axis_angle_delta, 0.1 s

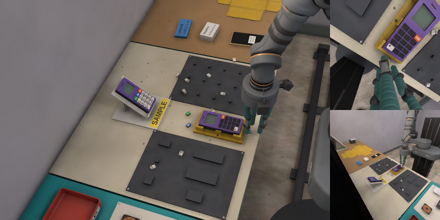R 333 -69 815, 1 0 -100, 98 -18 1, 29. Camera 265 735 1830, 27 -59 -76, -94 -34 -7

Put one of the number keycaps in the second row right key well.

position: -0.2 0.0 -0.1; rotation: 0.33 0.74 -0.58 0.7
